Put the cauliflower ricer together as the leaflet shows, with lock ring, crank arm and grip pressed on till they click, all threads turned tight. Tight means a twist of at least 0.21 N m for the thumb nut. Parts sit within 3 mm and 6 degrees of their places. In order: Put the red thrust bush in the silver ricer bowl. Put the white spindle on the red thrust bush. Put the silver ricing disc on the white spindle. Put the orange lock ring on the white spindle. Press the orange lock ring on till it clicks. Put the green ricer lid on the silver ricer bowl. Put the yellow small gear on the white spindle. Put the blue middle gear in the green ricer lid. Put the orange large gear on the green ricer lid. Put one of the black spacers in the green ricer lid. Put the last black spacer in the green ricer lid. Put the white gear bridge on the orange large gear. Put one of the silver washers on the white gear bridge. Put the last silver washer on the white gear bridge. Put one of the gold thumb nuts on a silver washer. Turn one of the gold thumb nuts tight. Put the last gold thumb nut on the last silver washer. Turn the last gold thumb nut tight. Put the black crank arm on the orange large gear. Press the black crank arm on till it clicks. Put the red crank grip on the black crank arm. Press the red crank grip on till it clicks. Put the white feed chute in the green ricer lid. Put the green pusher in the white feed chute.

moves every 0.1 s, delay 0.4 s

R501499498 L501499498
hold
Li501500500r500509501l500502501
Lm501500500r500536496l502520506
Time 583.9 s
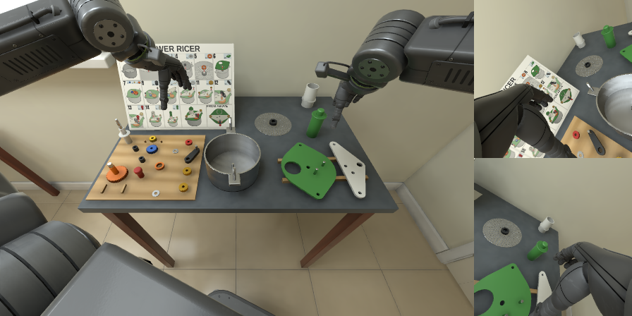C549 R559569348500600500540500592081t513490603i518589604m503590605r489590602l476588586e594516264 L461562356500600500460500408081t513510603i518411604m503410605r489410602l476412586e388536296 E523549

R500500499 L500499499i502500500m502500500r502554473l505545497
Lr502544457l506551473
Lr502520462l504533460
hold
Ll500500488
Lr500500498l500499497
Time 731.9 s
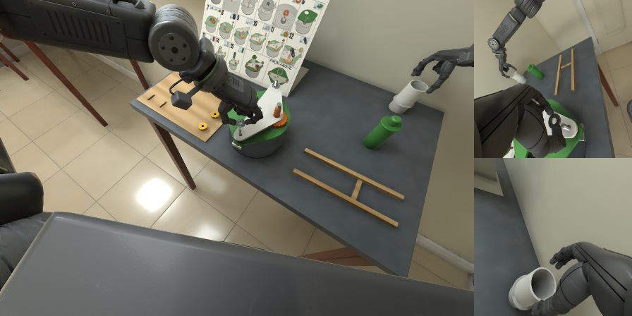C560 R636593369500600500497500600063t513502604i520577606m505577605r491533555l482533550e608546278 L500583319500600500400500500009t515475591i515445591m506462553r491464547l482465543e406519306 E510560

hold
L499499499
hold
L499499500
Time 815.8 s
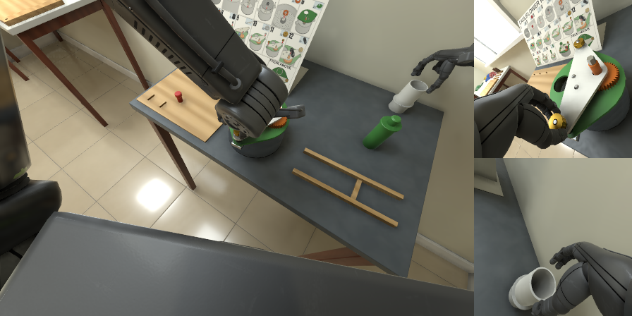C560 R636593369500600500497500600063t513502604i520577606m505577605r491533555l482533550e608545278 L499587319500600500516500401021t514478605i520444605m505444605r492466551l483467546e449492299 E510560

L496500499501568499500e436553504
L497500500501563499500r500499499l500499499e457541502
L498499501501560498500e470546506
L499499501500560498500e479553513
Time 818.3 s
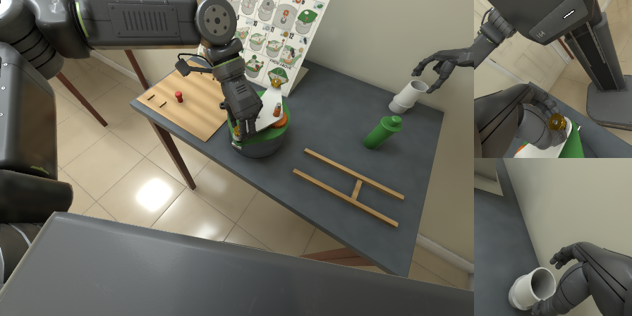C560 R636593369500600500498500600063t513502604i520577606m505577605r491533555l482533550e608545278 L499586319500600500445500584025t513479605i520441606m505441605r492464547l482465543e418535317 E510560

L498500498500433499500r500501505l500500503
L499498498500434498500r500500503l500500502e478463475
L500498497500438498500r500499503l501500501
L500498497500442498500r500500502l501500501e500460483
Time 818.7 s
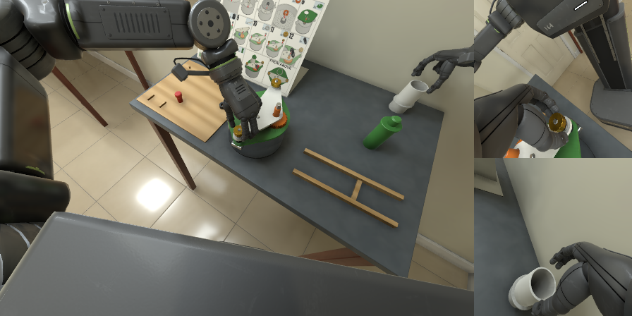C561 R636594369500600500497500600063t513502604i520577606m505577605r491533555l482533550e608545278 L499587319499600501429499571032t513483605i520438606m505438605r492465549l482466544e414534315 E510560

L500498496499443498500l500500501e502482493
L501498497500442498500l500500501e507497503
L501498499501437497500r500500501l500500501
L502497501502433497500e535492516
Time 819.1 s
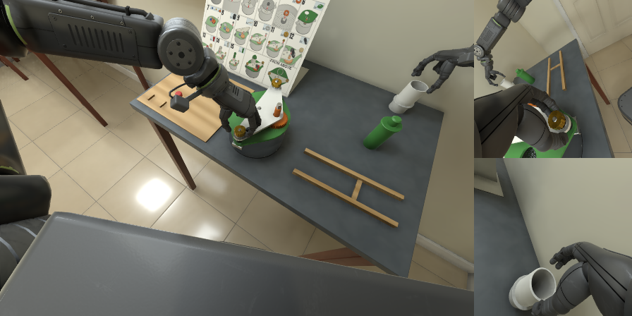C560 R636593369500600500497500600063t513502604i520577606m505577605r491533555l482533550e609545278 L499587320498600501400498506033t513483605i520437606m505438605r492466553l482466548e406523308 E510560

L502497501502429497500e555476515
L503497500502428498500e576454506
L502498500502428499500e592439491
L501498500502428500500e598437477
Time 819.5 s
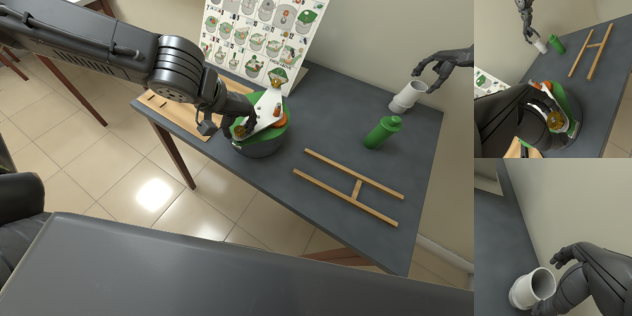C560 R636593369500600500497500600063t513502604i520577606m505577605r491533555l482533550e608545278 L498587318497600499416497446033t513483605i520437606m505437605r492466555l482467549e408519307 E510560

L499498500502427501500e594449471
L498498500502427501500t500497500i499505500m500504500l500501501e585465470
L498498500502427501500t500495500i499507500m500505500e575478471
L499498500501432501500i500507500m500505500
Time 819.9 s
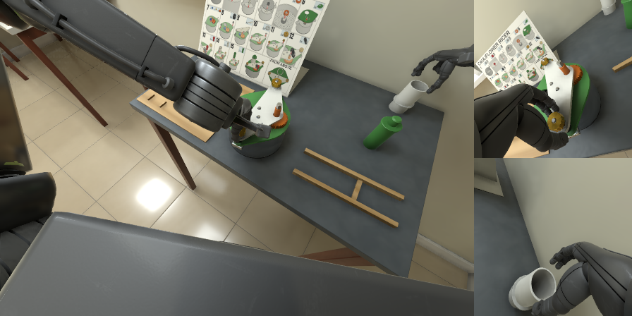C560 R636593369500600500498500600063t513502604i520577606m505577605r491533555l482533550e608545278 L500587318501600498477498403033t513483605i520437606m505438605r492466555l482467549e428507309 E510560

L500498499501451501500t500496500m500505500
L501499498500472500500i500502499m500501499
Lt501493498i499504498m500503498r500500499l501499499
L499500498500501500500t502489497i499506498m500506497r500500497l501500498
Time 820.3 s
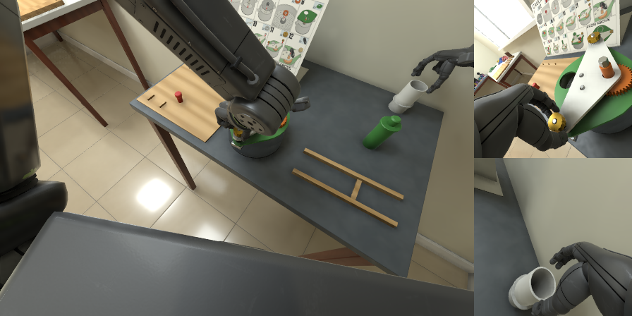C560 R636594369500600500498500600063t513502604i520577606m505577605r491533555l482533550e608545278 L499587319501600500553499415027t513481605i520441606m505441605r492466556l482467550e454493301 E510560

L499499498500523500500i499507498l501500498e494493494
L498499498500545500500t501489497m500507498l501500498
L498499498500561500500i499508498r500500498l501500498e464492500
L498499498500568500500m500506498r500500498l500500498e444507515
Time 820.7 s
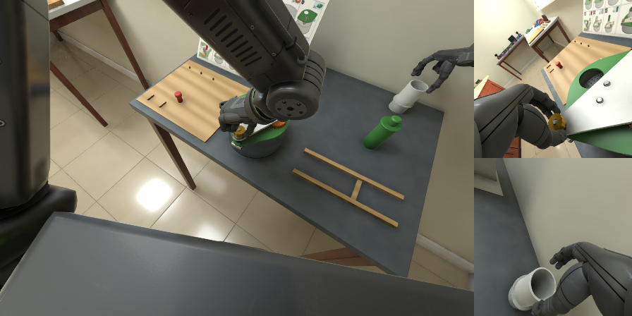C561 R636593369500600500498500600063t513502604i520577606m505577605r491533555l482533550e608545278 L499587319500600501583500444023t512478605i520444605m505442605r492466555l482467550e463493298 E510560

L498499499500571500500r500500498l500500498e431515520
L498499499500571500500
L498499498501572500500i499506498r500500498l500500498
L498499497501572500500e415538511
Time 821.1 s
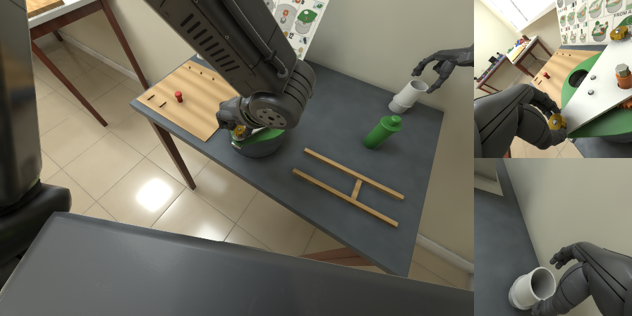C560 R636593369500600500498500600063t513502604i520577606m505577605r491533555l482533550e608545278 L499587319500600500557500418021t514478604i520444605m505444605r492466552l483467547e458491297 E510560

L498499498501572500500e413552510
L497500499501571499500r500499498l500499499e424554506
L497500499501566499500e447537499
L497499500501560498500e466527498
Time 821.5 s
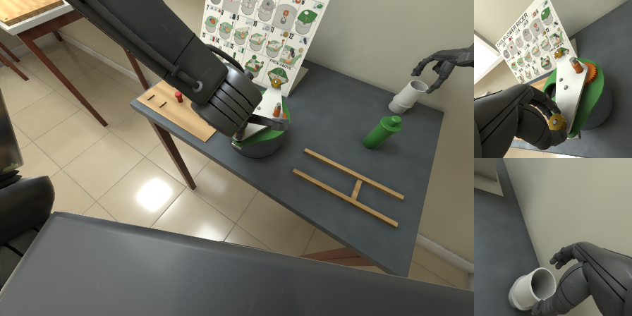C560 R636594369500600500497500600063t513502604i520577606m505577605r491533555l482533550e608545278 L499587319500600499484499401021t514478604i520445605m505444605r492466550l482467545e436495302 E510560

L499499501501557498500t500491498i498509498r499499499l500499499e473539506
L499499501500558498500
L498499501499560498500
L498499500498565498500
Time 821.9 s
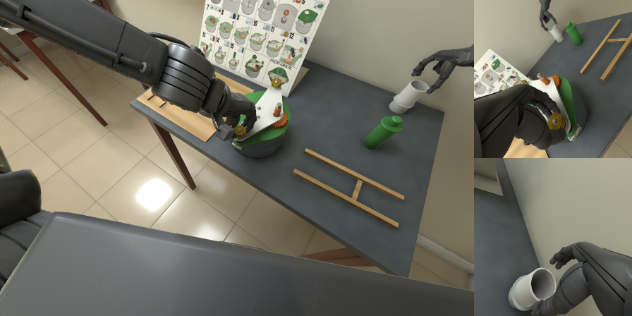C561 R636593369500600500497500600063t513502604i520577606m505577605r491533555l482533550e609545278 L499587318498600499419498441021t513477604i521443605m505442605r492465548l482466544e413509304 E510560

L498499500498569498500
L498499499498572498500e533532527
L498499499498568498500
L498499499498549498500e532509517
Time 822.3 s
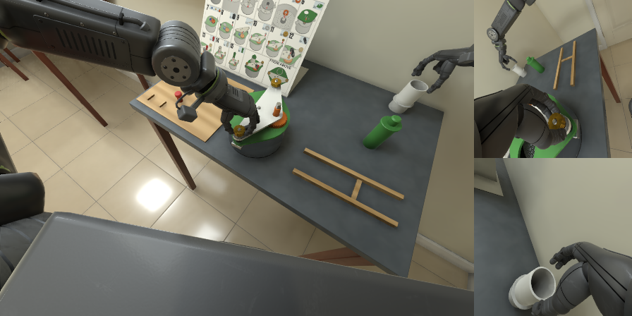C560 R636593369500600500498500600063t513502604i520577606m505577605r491533555l482533550e608545278 L499587319497600502400497500021t514477604i520443605m505443605r491464547l482465543e406521307 E510560

hold
hold
hold
hold
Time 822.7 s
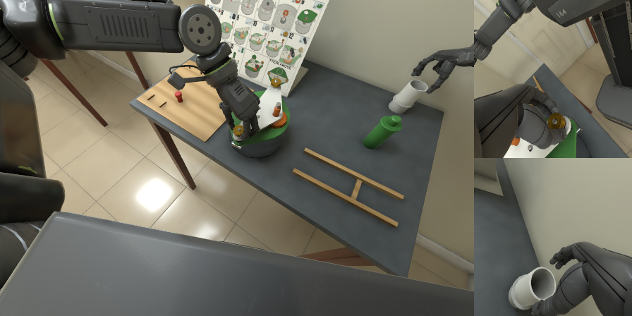C560 R636593369500600500498500600063t513502604i520577606m505577605r491533555l482533550e608545278 L499587319499600502427498569021t514477604i520443605m505443605r491464547l482465543e414533315 E510560

hold
L499498499500500501500t500493498i499505499m500505499
Lt500498500i500502500m500501500
Lt500501500i500499500m500499500
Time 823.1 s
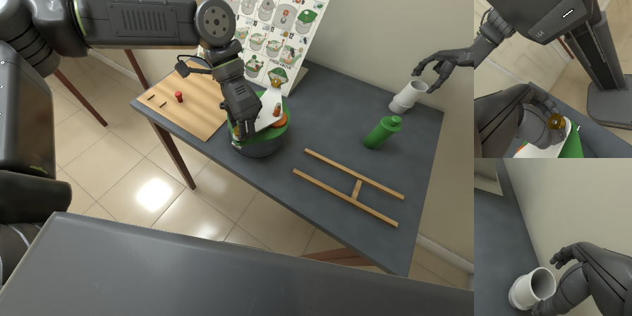C560 R636593369500600500498500600063t513502604i520577606m505577605r491533555l482533550e608545278 L499587319501600501445500584021t513477604i520444605m505443605r491464547l482465543e418534317 E510560

Lt500501500i500499500m500499500
Lt500502500i500498500m500498500
L498499499500496500500t500502500i500498500m500498500
L499500499500478500500t500503500i500497500m500496500
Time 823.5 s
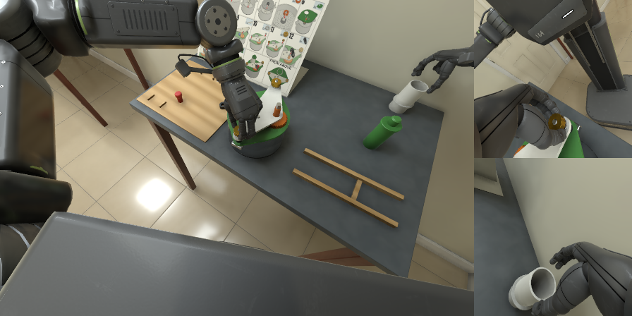C560 R636593369500600500498500600063t513502604i520577606m505577605r491533555l482533550e608545278 L499587319500600501446500584023t513478605i520443606m505442605r491464547l482465543e419534317 E510560

L499501499500457500500t500503500i500497500m500498500r500500501l500500501e471492485
L498500499500441499500r501503503l500501503
L498499498500434499500t500502500r500501505l501502504e466472474
L499498498500434498500r500501503l501501504
L500498498500438498500r500500502l500500503
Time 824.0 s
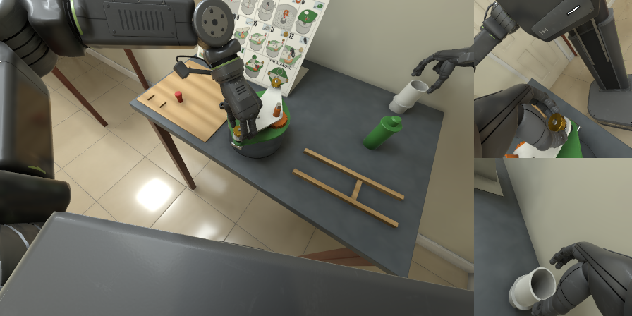C561 R636594369500600500497500600063t513502604i520577606m505577605r491533555l482533550e608545278 L499587319499600501436499577030t513481604i520440606m505438605r491464547l482465543e417533317 E510560

L500498497499442498500r500500502l500500503e499460482
L500499496499445498500l500500501e501480491
L501499497500446498500r500500502l500500501e502500502
L501498499501441498500r500500502l500500501
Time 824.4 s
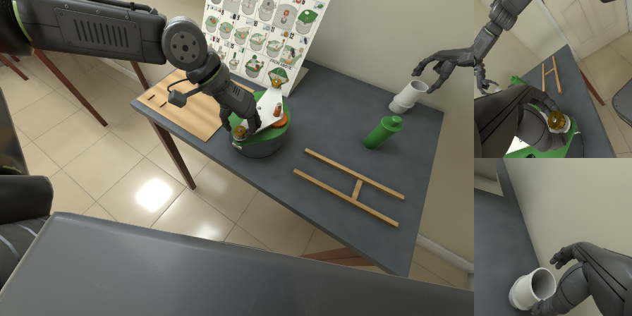C560 R637593369500600500497500600063t513502604i520577606m505577605r491533555l482533550e609545278 L499587319498600501402498517033t512483604i520438606m505438605r492466552l482467547e408526310 E510560

L502497501502435497500
L502497501502431497500e546486517
L503497500502429497500e567464511
L502497500502428499500e586443497
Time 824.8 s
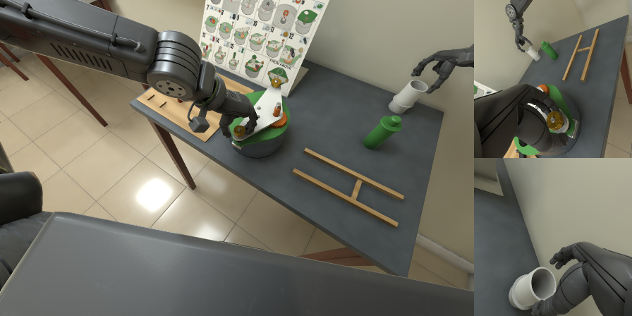C560 R636593369500600500497500600063t513502604i520577606m505577605r491533555l482533550e608545278 L498588318497600499409497458033t512483604i520438606m505437606r492466554l482467549e407517306 E510560

L501498500502427500500e598435481
L499498500502427501500e596444473
L499498500502427501500t500498500i500503500m500502500e589458468
L498498500502427501500t500495500i500506500m500505500e580471467
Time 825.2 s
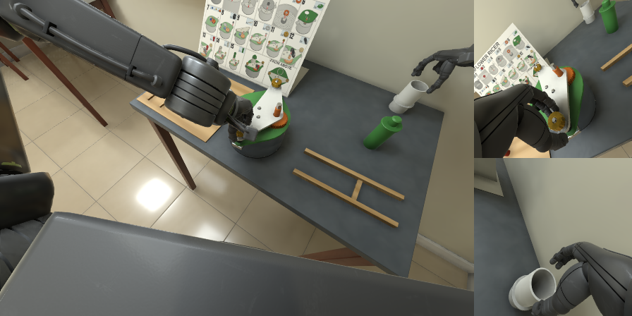C560 R636593369500600500498500600063t513502604i520577606m505577605r491533555l482533550e609545278 L499587318500600498461498408033t512483604i520438606m505438605r492466555l482467550e418514310 E510560

L499499500502428501500i500506500m500505500e565487477
L500499499501445500500t500496500i500505500m500505500
L501499498501467500500t501500500i500502500m500501500
L500499498500485500500t501495499i499504499m500503499
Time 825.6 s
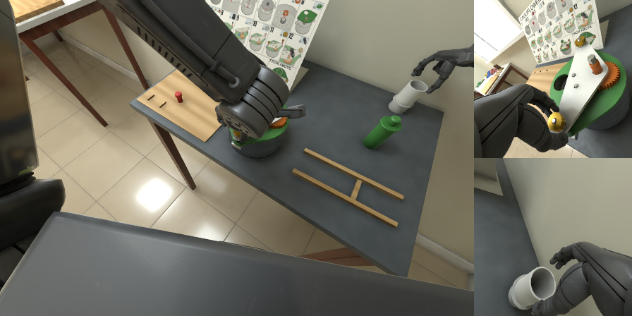C560 R636594369500600500498500600063t513502604i520577606m505577605r491533555l482533550e608545278 L499587319500600499538499407031t513482604i520439606m505439605r492466555l482467550e447496304 E510560

L499499498500496500500t501491498i499506498m500505498r500500498l501500498
L499499498500516500500t501489497i499507497m500506497
L499499498500538500500i499507498r500500497
L498499499500557500500t501489497i499508498m500507498l501500498
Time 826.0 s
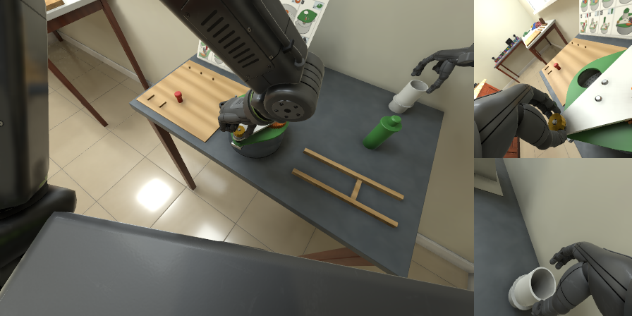C560 R636594369500600500498500600063t513502604i520577606m505577605r491533555l482533550e608545278 L499587319500600501582500442024t513479605i520443606m505442606r492466555l482467550e462493298 E510560

L498499498500567500500r500500498e451499508
L498499498500570500500t500489497m500506498r500500498l500500498e435512518
L498499498500571500500m500505498r500500498l500500498
L498499498500571500500
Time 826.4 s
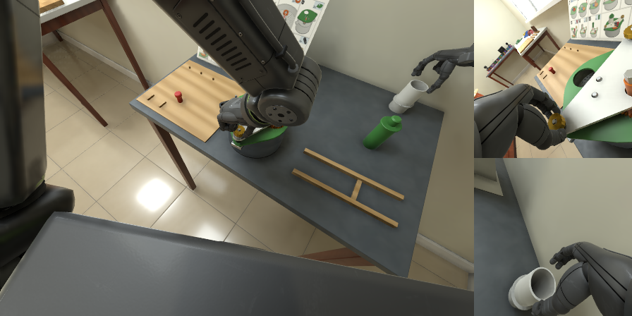C560 R636593369500600500498500600063t513502604i520577606m505577605r491533555l482533550e608545278 L499587319500600500568500427021t513478604i520444605m505443605r492466553l482467548e461492298 E510560

L498499498501572500500r500500498l500500498e417534511
L498499498501572500500e412550511
L497499498501572499500e419555507
L496500499501568499500e440542500
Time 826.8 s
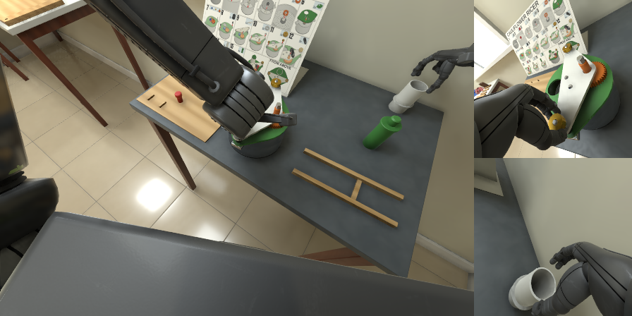C560 R636594369500600500497500600063t513502604i520577606m505577605r491533555l482533550e608545278 L499587319500600499499499400021t514478604i521445605m505444605r492467550l482467545e444494301 E510560

L497499500501562498500m500507498r500499499l500499499e462528497
L498499500501558498500e472534503
L499499501500557498500t499491498i498509498
L498499501499558498500
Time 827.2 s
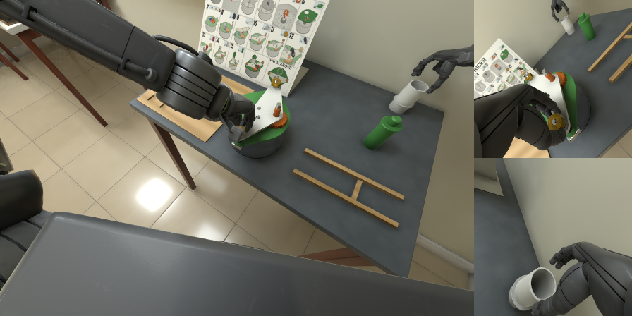C561 R636593369500600500497500600063t513502604i520577606m505577605r491533555l482533550e608545278 L499587318498600499428498430021t513477604i521444605m505443605r492467549l482467544e418505304 E510560

L498499501499562498500r499499499l500499500
L498499500498567498500
L498499500498570498500e529538527
L498499500498571498500
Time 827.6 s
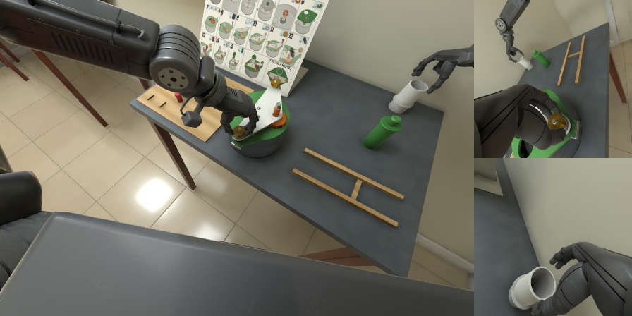C560 R636593369500600500498500600063t513502604i520577606m505577605r491533555l482533550e608545278 L499587319497600501401498488021t513477604i521444606m505443605r492466548l482466543e407516305 E510560

L499499499498555498500
L499499499498534499500
hold
hold
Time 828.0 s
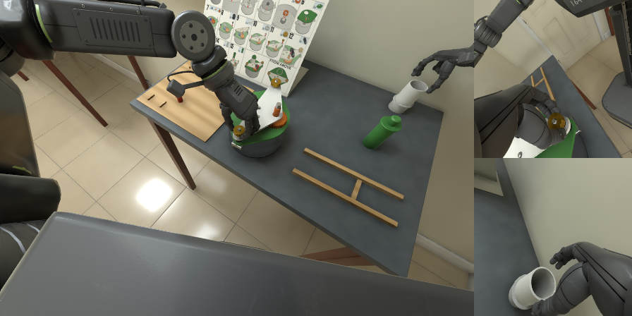C560 R636593369500600500498500600063t513502604i520577606m505577605r491533555l482533550e608545278 L499587319498600502417497556021t513476604i521443606m505442606r491465547l482465543e410531313 E510560

hold
hold
Lt500491498i499507498m500506498r500499500
L498498499t500496499i499503499m500503499
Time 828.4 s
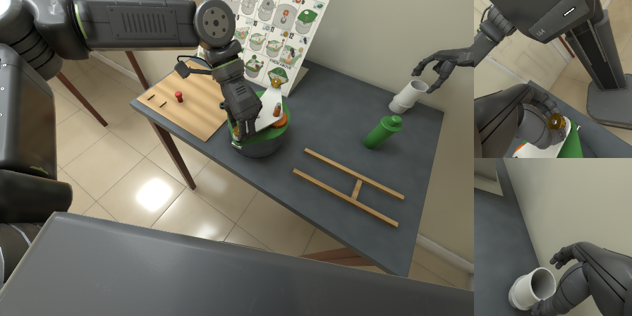C560 R636593369500600500498500600063t513502604i520577606m505577605r491533555l482533550e608545278 L499587319500600501444499583021t513477604i520444606m505443605r491465547l482465543e418535317 E510560

Lt500501500i500499500m500499500r500501500
Lt500501500i500499500r500501500
Lt500502500i500498500m500498500
Lt500502500i500498500m500498500
L499499499t500504500i500495500m500496500
L499499499500497500500r500500502l500500502e499497499
L499500499500481500500t500503500m501499499r500501505l500502504e488495494
L499501499500462500500i499500499r500501504l500501503
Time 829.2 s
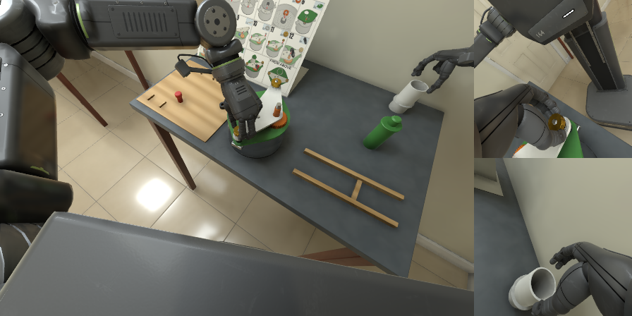C560 R636593369500600500498500600063t513502604i520577606m505577605r491533555l482533550e608545278 L499587319500600501445499583026t512479604i521442606m504440606r491465547l482465543e418535317 E510560

L498501498500448499500l501501504e468487481
L498500498500441499500r500500502l501501503
L499499498500439499500e474468476
L500498498500438498500r500500502
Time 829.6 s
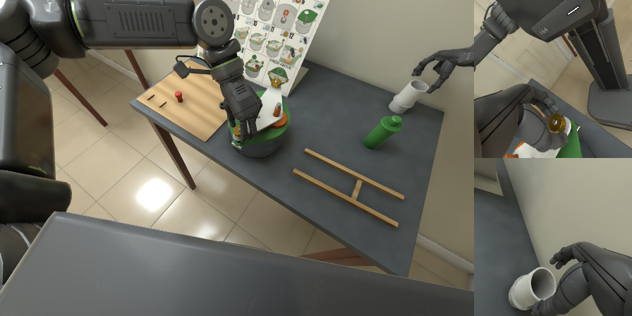C561 R636593369500600500498500600063t513502604i520577606m505577605r491533555l482533550e608545278 L499587319499600501437499577033t512483604i521437606m505438605r491466551l481466546e417534317 E510560

L501498497500440498500r500500502l500500501
L501498496500443498500t500499500m500501500r500500502e502468487
L501497497499457497500t500493500i500506500m500507500e502485494
L501497498500474497500t500489500i500511500m500511500
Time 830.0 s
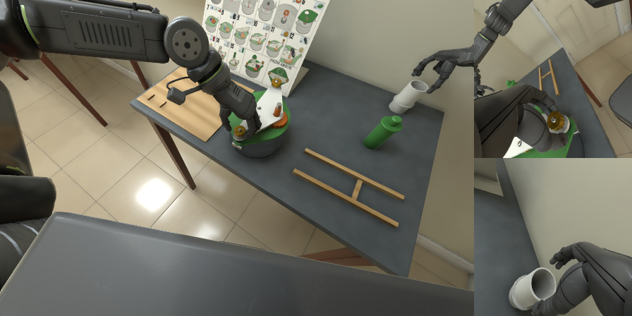C560 R637593369500600500497500600063t513502604i520577606m505577605r491533555l482533550e609545278 L498587319498600501403498524033t512483604i520438605m505438605r491466553l482467549e408528310 E510560

L500498500t500494500i500506501m500501500
Lt501493498i499501499m499503498r500500499l501500499
Lt503479492i499506497m499509495r500500498l501500498
L499500500500500500500t504470486i498513495m499515493r500500497
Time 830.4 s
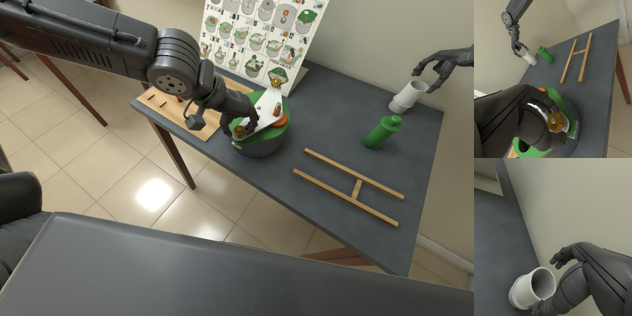C560 R636593369500600500497500600063t513502604i520577606m505577605r491533555l482533550e608545278 L499587319499600500405499468027t512480604i520441605m506440605r492466555l482467550e407517305 E510560

L499500500500512500500l501500498
L499499500500527501500t504470486i498517494m500518493r500500498l501500498
L499499500500539500500r500500498
L500499500500546500500t502471486i498518494r500500498l500500498
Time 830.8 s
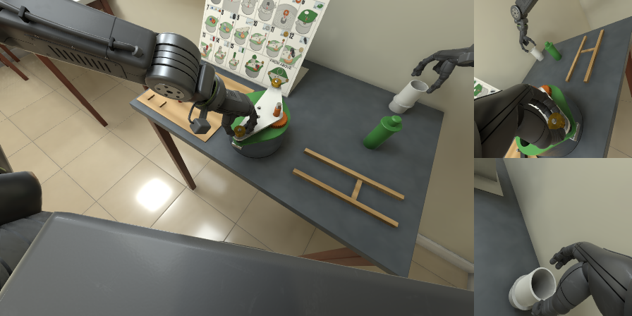C560 R636593369500600500498500600063t513502604i520577606m505577605r491533555l482533550e608545278 L499587319500600500407500462021t512475604i520442605m505442605r492466554l482467549e407517305 E510560

L499499499500549499500r500500498l500500498
L499499499500551498500
L499499499499551498500i497516495r500499498l500499498e516530519
L499499499499551499500
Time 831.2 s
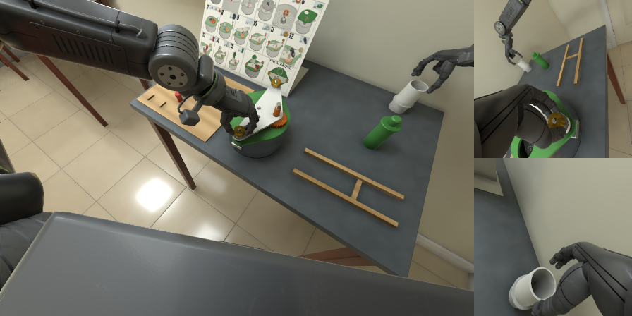C560 R636593369500600500498500600063t513502604i520577606m505577605r491533555l482533550e608545278 L498587319499600500401499489020t514475604i520443605m506442605r492467551l483467546e406519306 E510560

L500499499500551499500
L500499499500550499500e534513519
L500499499500538499500m499517493r500499499l500499499
L499498499500523499500
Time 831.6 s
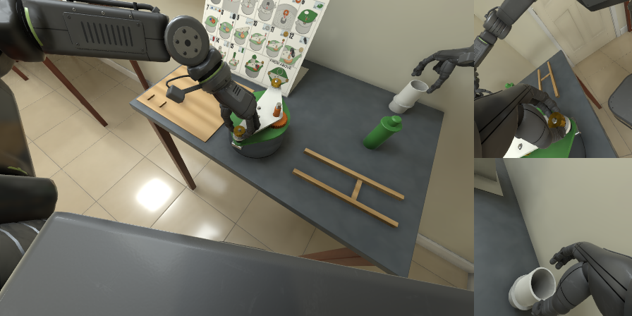C560 R636593369500600500498500600063t513502604i520577606m505577605r491533555l482533550e608545278 L499587319499600500409499542020t514475604i520443605m506442605r492466549l482467544e407530311 E510560

hold
L499499498500504500500
Lr499499499
hold
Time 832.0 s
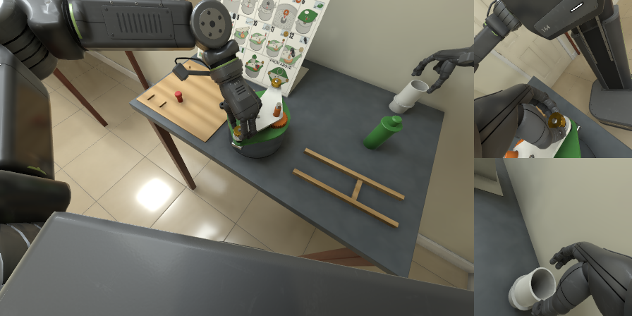C561 R636593369500600500498500600063t513502604i520577606m505577605r491533555l482533550e608545278 L499587319500600500440500580020t514475604i520443605m506443605r492465548l482466543e416535316 E510560

Lt501473489i498514496m499514495
L499498499t500488496i499506498m500506498
Lt500501500i500499500m501500500r501501501
L499498499i500499500m501499500
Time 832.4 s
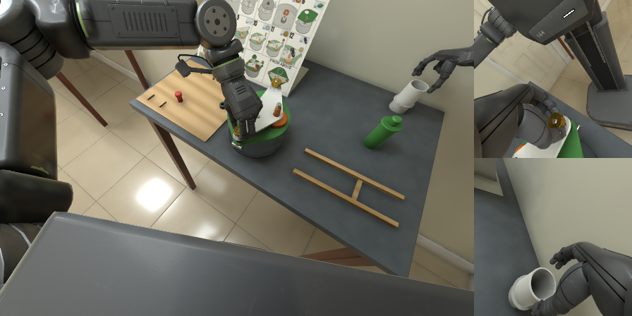C561 R636593369500600500498500600063t513502604i520577606m505577605r491533555l482533550e608545278 L499587319500600500445500583020t513476604i520443605m505443605r491464547l482465543e418535317 E510560

Lt500501500i500498500m500498500
Lt500501500i500498500m500498500
L499499499500498500500t500504500i500496500m500496500
L499500498500480500500t500506500m500496500r500501503l500501501
L498501498501457500500t499504500i500498500m500498500l500502505e469490484
L497501498501437500500r499499504l500501503
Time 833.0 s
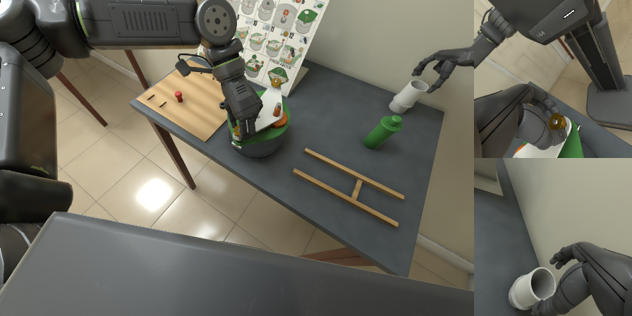C560 R636593369500600500497500600063t513502604i520577606m505577605r491533555l482533550e608545278 L499587319500600500445500583025t513479604i520441605m505441605r492465548l482465543e418535317 E510560

L498500497500427499500m500501500r499500504l500500502e464469472
L499498497500428498500l500500501
L501497497500434497500r500501503
L501498496500440497500r500500502l500500501e499466485
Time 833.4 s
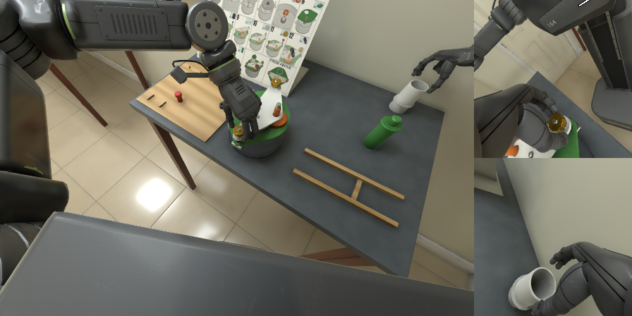C561 R636593369500600500497500600063t513502604i520577606m505577605r491533555l482533550e608545278 L499587319499600501425498566033t513483604i520438605m505437605r492466550l482467546e415534315 E510560

L501499496499440498500l500500501e502491498
L502498497500436497500l501500501e510503508
L502498500501430497500l501500501
L503496502502425497500l500500501e547489520
